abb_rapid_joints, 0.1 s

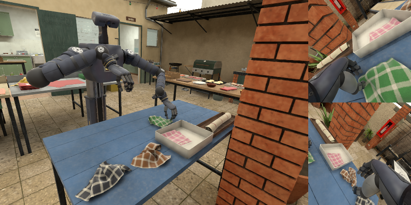R joints 61 58 -47 130 56 -82 45, 496 -193 324, 13 4 -99, 95 28 14, 37, tips 15 21 124, 21 73 125, 4 73 125, -13 73 121, -27 76 109. L joints 51 49 -83 104 20 -58 75, 541 209 39, 5 0 -100, -100 -2 -5, 24, tips 15 -28 124, 21 -67 125, 4 -68 125, -12 -68 121, -27 -71 109. Torso joints 762. Base. Camera 1105 -740 529, -57 75 -32, 79 62 4
T_ROB_R: MoveAbsJ [60.6,57.8,-47.0,129.8,56.1,-81.6,44.8], vmax, fine, tool0;
T_ROB_R: g_MoveTo 37.4;
T_ROB_R: Set_thumb [15.4,20.6,124.3];
T_ROB_R: Set_index [21.0,73.0,125.2];
T_ROB_R: Set_middle [3.9,72.9,125.1];
T_ROB_R: Set_ring [-12.7,73.4,121.3];
T_ROB_R: Set_little [-27.3,75.5,108.9];
T_ROB_L: MoveAbsJ [51.1,49.2,-82.7,103.9,19.6,-58.0,75.2], vmax, fine, tool0;
T_ROB_L: g_MoveTo 24.2;
T_ROB_L: Set_thumb [15.2,-28.2,123.9];
T_ROB_L: Set_index [20.7,-66.7,125.2];
T_ROB_L: Set_middle [3.7,-68.2,125.0];
T_ROB_L: Set_ring [-12.2,-68.3,121.3];
T_ROB_L: Set_little [-27.5,-70.9,109.3];
Set_torso [761.9];
Set_base [0.0,0.0,0.0];

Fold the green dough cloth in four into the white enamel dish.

T_ROB_R: g_MoveTo 37.3;
T_ROB_R: Set_thumb [15.3,20.7,124.3];
T_ROB_R: Set_index [20.6,73.4,125.2];
T_ROB_R: Set_middle [3.9,72.8,125.2];
T_ROB_R: Set_ring [-12.9,72.8,121.2];
T_ROB_R: Set_little [-27.1,75.7,109.7];
T_ROB_L: MoveAbsJ [52.9,50.6,-82.3,105.6,22.4,-57.8,72.1], vmax, fine, tool0;
T_ROB_L: g_MoveTo 26.9;
T_ROB_L: Set_thumb [15.2,-26.3,124.2];
T_ROB_L: Set_index [21.2,-67.5,125.3];
T_ROB_L: Set_middle [3.7,-68.0,125.0];
T_ROB_L: Set_ring [-12.3,-68.0,121.3];
T_ROB_L: Set_little [-27.5,-70.5,109.3];
Set_base [-0.1,0.0,0.0];
